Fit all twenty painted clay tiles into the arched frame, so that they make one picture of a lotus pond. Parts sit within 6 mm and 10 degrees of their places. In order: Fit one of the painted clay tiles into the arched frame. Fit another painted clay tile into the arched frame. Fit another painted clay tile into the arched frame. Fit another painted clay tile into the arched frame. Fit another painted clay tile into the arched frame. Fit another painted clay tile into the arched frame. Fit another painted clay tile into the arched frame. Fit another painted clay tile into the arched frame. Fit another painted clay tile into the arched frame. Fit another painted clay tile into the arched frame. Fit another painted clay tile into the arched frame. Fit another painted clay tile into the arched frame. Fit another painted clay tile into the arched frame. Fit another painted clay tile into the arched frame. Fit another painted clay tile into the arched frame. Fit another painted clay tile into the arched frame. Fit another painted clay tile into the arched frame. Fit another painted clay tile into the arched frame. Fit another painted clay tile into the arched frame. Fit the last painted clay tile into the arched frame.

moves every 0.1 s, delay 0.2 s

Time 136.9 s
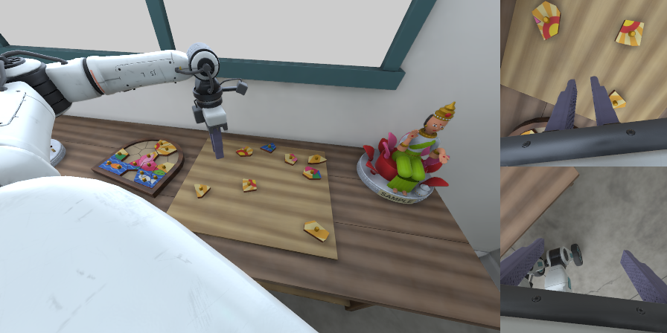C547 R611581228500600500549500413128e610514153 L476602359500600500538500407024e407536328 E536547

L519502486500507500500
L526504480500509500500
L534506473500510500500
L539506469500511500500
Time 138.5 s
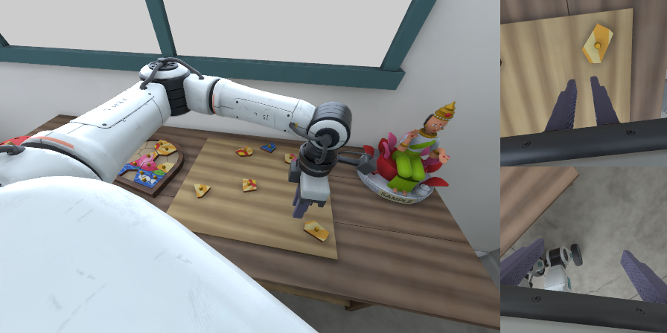C547 R611581228500600500549500413128e610514153 L535612312499600500483500402024e462540338 E536547

L516503487500507499500e518499494
L509501492500504500500e511501496
L504501497
hold
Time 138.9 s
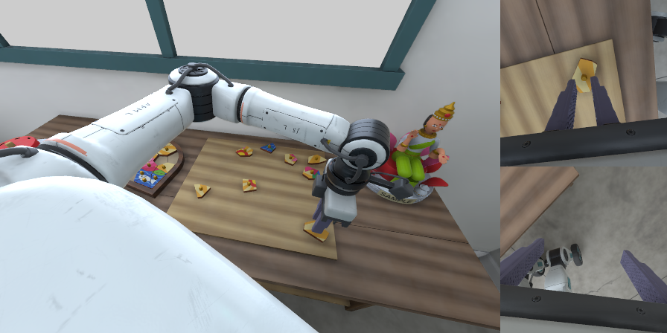C547 R611581228500600500549500413128e610515153 L544614304500600500470500405024e476541335 E536547

L500500500
hold
hold
L500504500
L500508500
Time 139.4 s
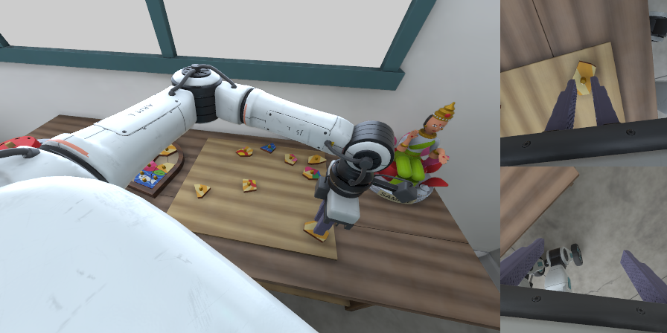C547 R611582228500600500549500413128e610515153 L545614303499600500469500405024e477541334 E536547

L500510500
L500510500
L500507500
L500503500500500499484
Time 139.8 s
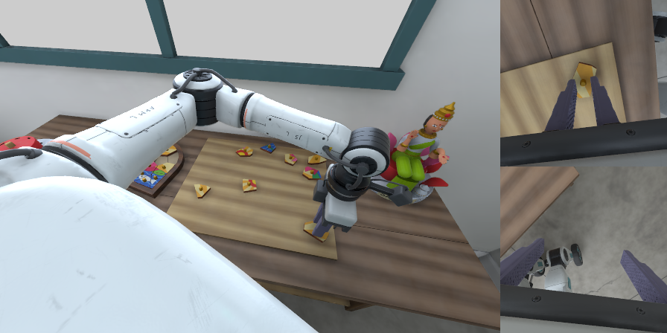C547 R611581228500600500549500413128e610515153 L545617303499600500469500405024e477543334 E536547

L500502500
L500503500
hold
hold
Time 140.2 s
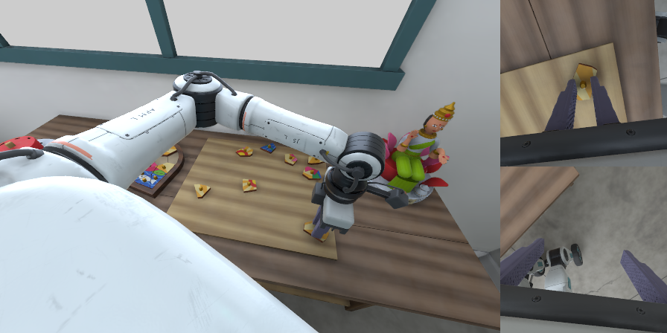C547 R611581228500600500549500413128e610515153 L545619303500600500469500405022e477544334 E536547

L500500500500500500496
hold
L500500500500500500496
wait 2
L500494500
L499487501
L496483502500497500500
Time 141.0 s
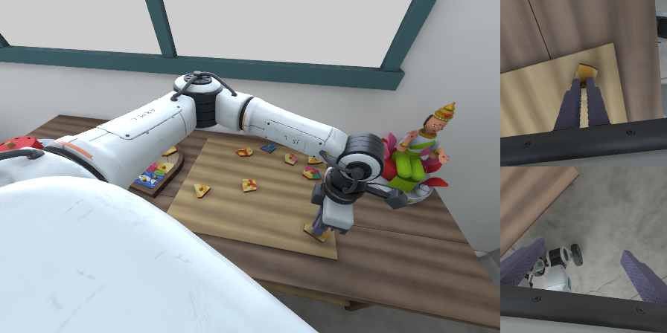C547 R611581228500600500549500413128e610515153 L545619303500600500469500405010e477544334 E536547

L492482504500493501500
L486484507500488501500
L480487510500483500500
L473489514500481500500
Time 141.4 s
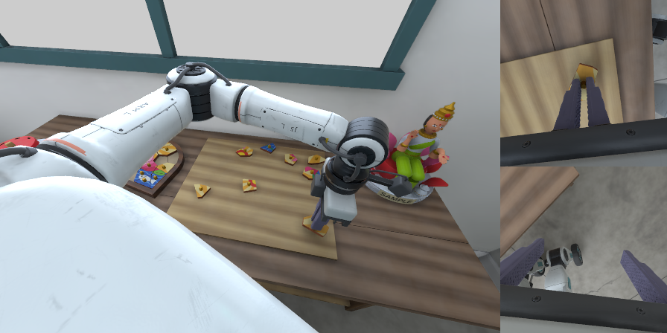C547 R611581228500600500549500413128e610515153 L543613304500600500474500403010e475541335 E536547

L469491516500481500500
L467495517500481500500
L467498517500481501500
L467500517499482501500
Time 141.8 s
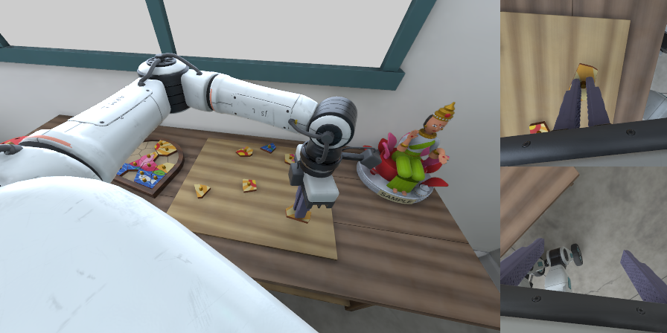C547 R611581228500600500549500413128e610515153 L532608310500600500501500400010e462538338 E536547

L467501516499482501500
L467500516500481500500
L467500517501481500500e464496496
L467500517500481501500
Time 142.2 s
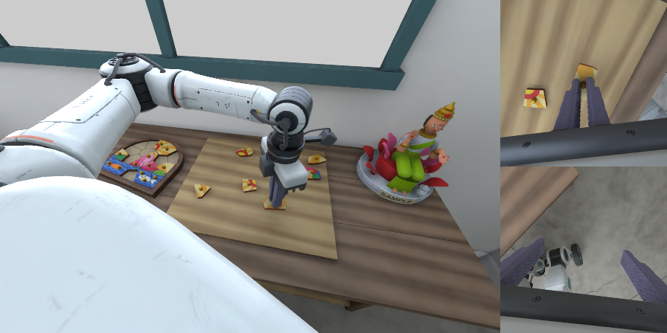C547 R611581228500600500549500413128e610515153 L517607317500600499530499404010e445539339 E536547

L468500517500481501500
L468500517500482500500
L467500516500482500500
L467499517500481501500
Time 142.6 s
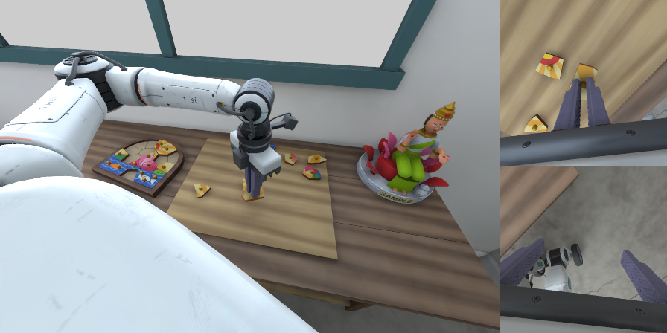C547 R611581228500600500549500413128e610515153 L501607326500600500559500419010e429538337 E536547

L467500517500481501500
L467500517500481500500
L467500517500481500500
L467500517500482501500
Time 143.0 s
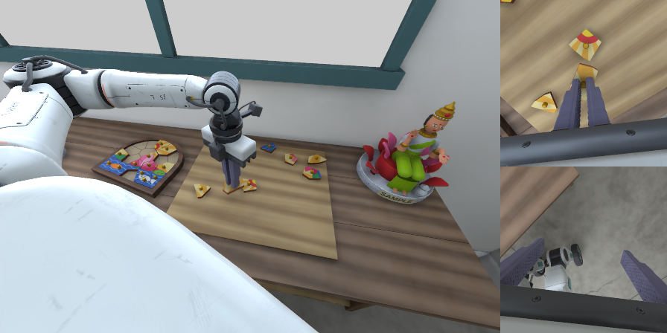C547 R611581228500600500549500413128e610515153 L487607333500600500580500439010e413538331 E536547

L467500517500482501500
L467499516500481501500
L467499517500481500500
L468500517501481500500
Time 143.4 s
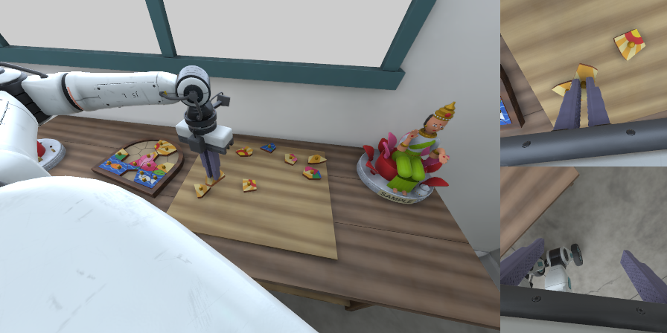C547 R611581228500600500549500413128e610515153 L474607340500600499592500461010e401538323 E536547

L468500517501481501500
L467500517500482501500
L467500517500482500500
L467500517500481500500
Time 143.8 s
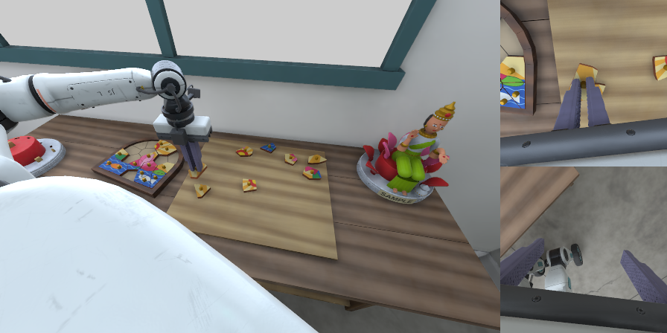C547 R611581228500600500549500413128e610515153 L458607348500600500600500493010e392537315 E536547

L467500517500481500500
L467500517500481501500
L467499517501481501500
L468499516501482500500
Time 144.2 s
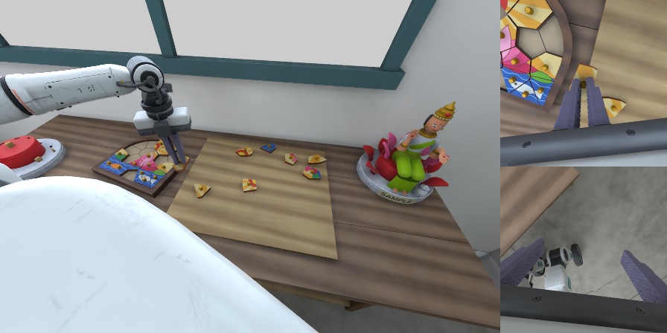C547 R611581228500600500549500413128e610515153 L443607356501600499598500522010e386536308 E536547

L468500516500482500500e494502492
L468500517500481501500e496503495
L467500517500481501500e496501496
L467499517500481500500e497499497
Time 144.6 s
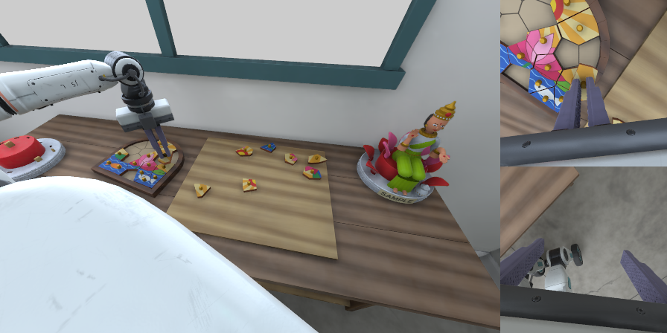C547 R611581228500600500549500413128e610514153 L429607363501600499587500549010e383536304 E536547

L467500517500481500500e498500499
L467500517501482501500e499500500
L467500517501482501500e501500502
L467500517500481501500e503500504
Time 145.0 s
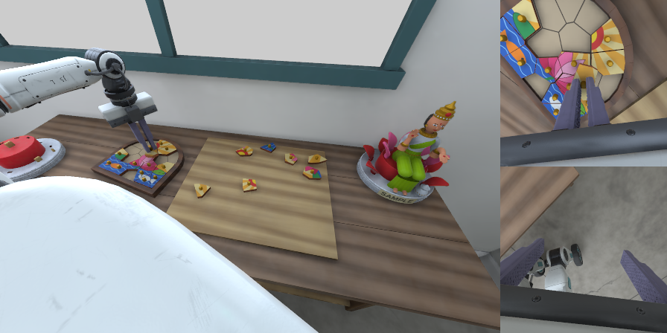C547 R612581228500600500549500413128e610514153 L414607371501600499570500572010e383536303 E536547

L468501517500481501500e504500507
L468504517500482501500e505500507
L469506516501481500500e506501508
L474506513501481500500
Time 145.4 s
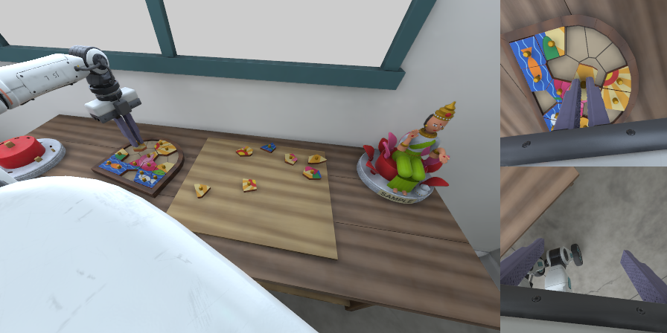C547 R611581228500600500549500413128e610514153 L399607378500600499546500589010e384537305 E536547

L480505510500482501500
L487504507500488501500
L493503504500493501500
L497502502
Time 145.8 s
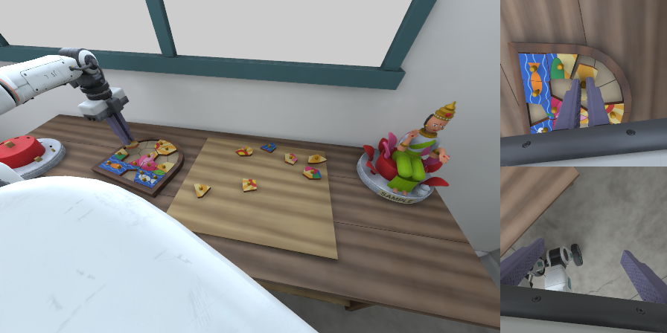C547 R611581228500600500549500413128e610514153 L390610383501600500523500597010e387537308 E536547

L499501501501499500500
L500500500
hold
hold
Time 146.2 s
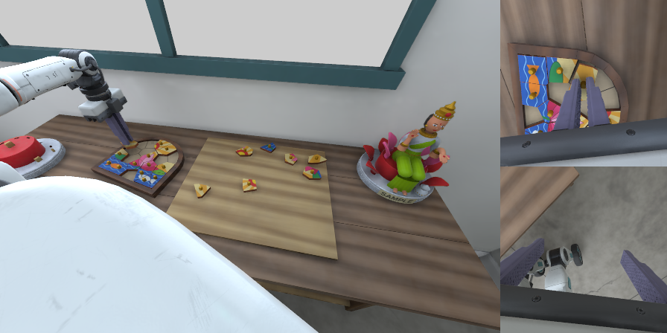C547 R611581228500600500549500413128e610514153 L388611384500600500516500599010e387537309 E536547

L500504499
L499509499
L499511499
L500510500
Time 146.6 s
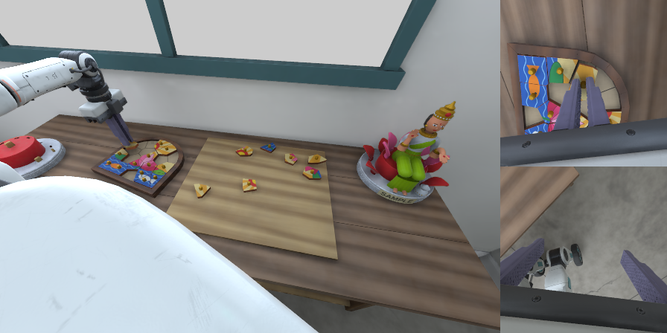C547 R611581228500600500549500413128e610514153 L388611384500600500516500599010e387537309 E536547

L500508500
L500506500
L500505500
L500503501
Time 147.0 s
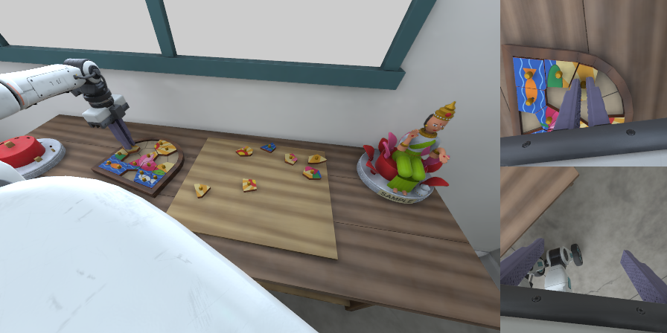C547 R611581228500600500549500413128e610514153 L387616384500600500516500599010e387537309 E536547

hold
hold
hold
L500500500500500500514
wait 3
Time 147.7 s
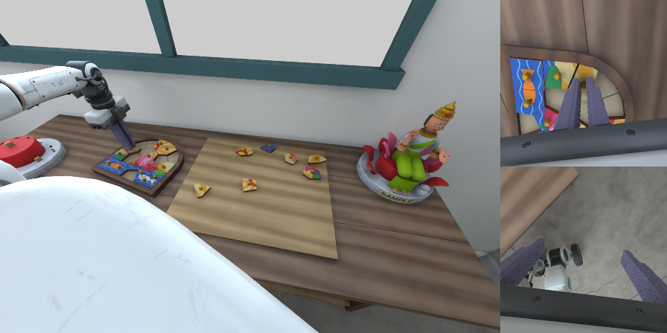C547 R611581228500600500549500413128e610514153 L387617384500600500516500599010e388537310 E536547

hold
hold
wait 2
L499493500
L500486499
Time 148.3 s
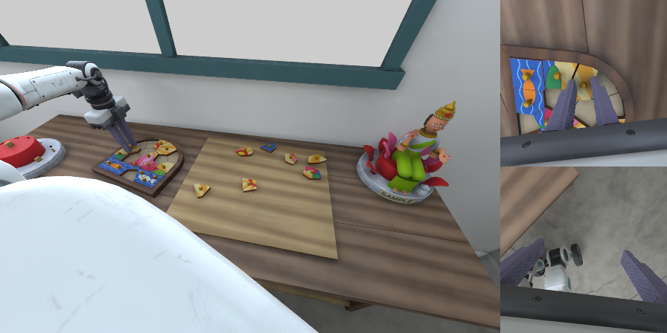C547 R611581228500600500549500413128e610514153 L387617384500600500516500599024e388537310 E536547

L505484497500503500500
L511486494500507500500
L519489488499512500500
L527492482499516500500
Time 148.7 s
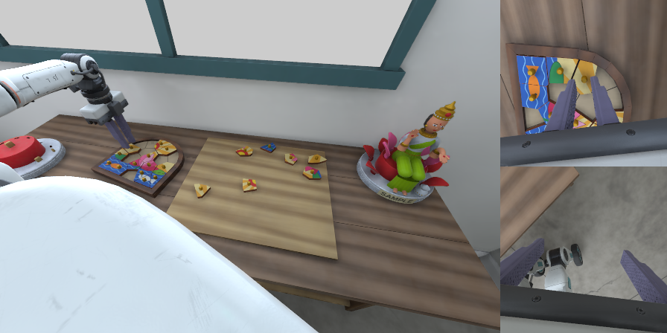C547 R611581228500600500549500413128e610514153 L389612383500600500520500598024e387537309 E536547

L536495477500518500500
Re500500499 L542498473500518500500e491501485
L545500472500518499500e494503489
L545501472499518499500
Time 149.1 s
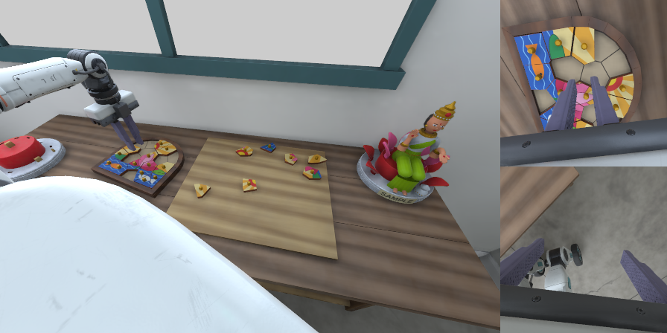C547 R611581228500600500549500413128e610514153 L402609375499600500543500590024e383536303 E536547

L545501472499518500500
L545500472499518500500
L545500472499519499500
L544501472499519499500
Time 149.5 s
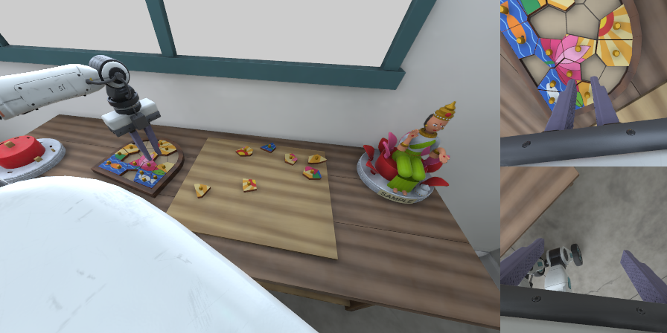C547 R611581228500600500549500413128e610514153 L422609362499600501566500575024e381536299 E536547

L544502472499518499500
L545503472499518499500
L544504473499518499500
L542506474500518499500
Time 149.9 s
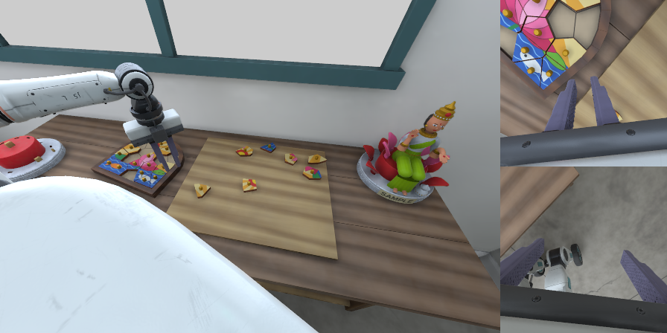C547 R611581228500600500549500413128e610514153 L441609350500600500584500554024e382536302 E536547

L536507478500518500500
L528506482499517500500
L518504489499513499500
L509503494500508499500
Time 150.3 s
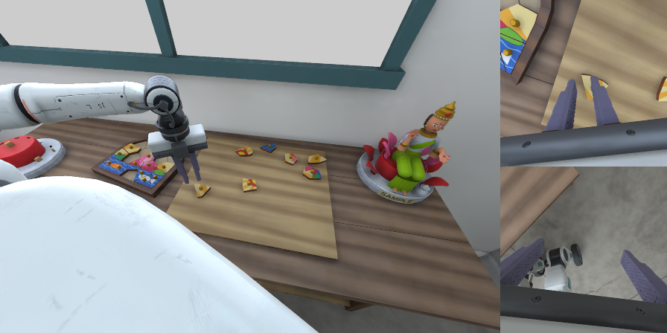C547 R611581228500600500549500413128e610514153 L458612339499600500596500529024e388537311 E536547

L504502497
hold
hold
hold
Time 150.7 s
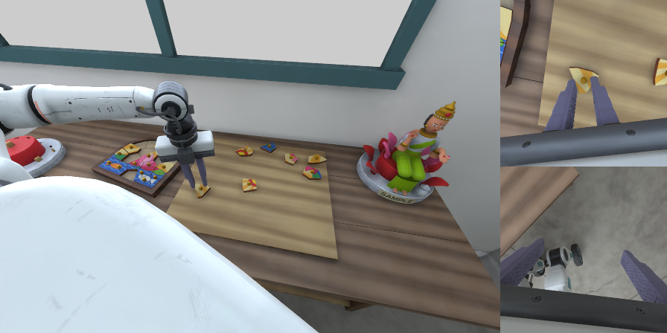C547 R611581228500600500549500413128e610514153 L462613337500600500598500518024e391538314 E536547

L500504500
L500509500
L501511500
L501510500
L500507499
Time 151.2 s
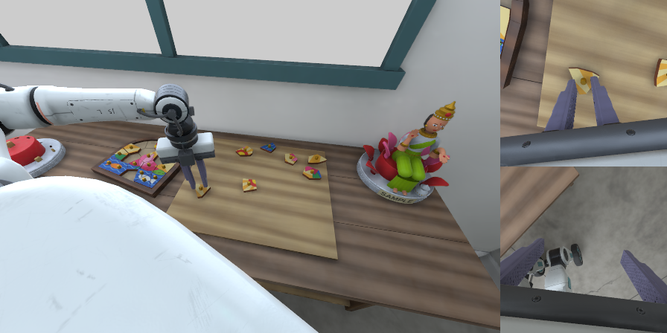C547 R611581228500600500549500413128e610514153 L462615337500600500598500519024e391538314 E536547

L500503499500500500483
L500502500
L500502500
L500502500
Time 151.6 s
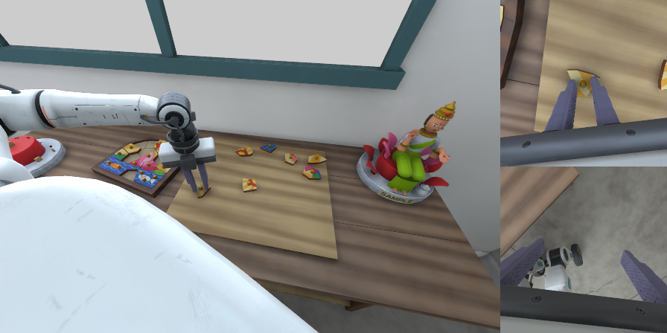C547 R611581228500600500549500413128e610514153 L462618337500600500598500519024e391539314 E536547

hold
hold
hold
L500500500500500500496
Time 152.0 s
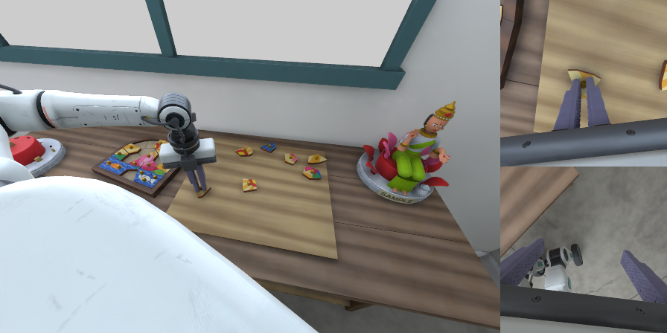C547 R611581228500600500549500413128e610514153 L462619337500600500598500519010e392539314 E536547

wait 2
L500494500
L499487501500500500504
L496483504500499500500
L491483507500496500500
L482485514499493500500
